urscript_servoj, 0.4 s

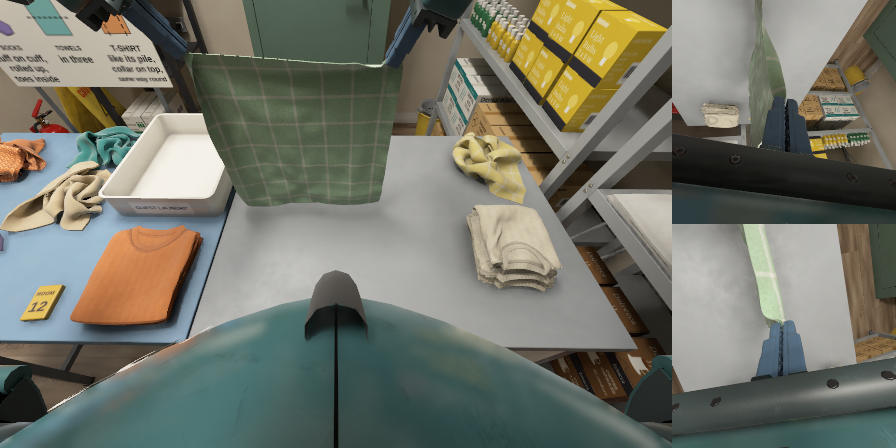R joints 112 33 -91 86 104 -78 -35, 543 -87 1179, 28 30 -91, 96 -4 28, 2. L joints 104 52 -80 84 109 -83 -55, 546 231 1192, 27 -43 -86, 96 6 28, 2. Torso joints 427. Base. Head 0 53. Camera 104 0 1347, 61 0 -79, 0 -100 0
servoj([1.9472, 0.5709, -1.5872, 1.5047, 1.8233, -1.3542, -0.6137]) # right
rq_move(251) # right
servoj([1.8200, 0.9079, -1.3971, 1.4701, 1.8984, -1.4562, -0.9520]) # left
rq_move(251) # left
set_torso([0.427])
set_base([0.000, 0.000, 0.0000])
set_head([0.0002, 0.9187])

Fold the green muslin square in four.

servoj([1.9362, 0.5903, -1.5868, 1.5463, 1.8270, -1.3536, -0.5916]) # right
rq_move(250) # right
servoj([1.8048, 0.9381, -1.3960, 1.5229, 1.9020, -1.4518, -0.9288]) # left
rq_move(255) # left
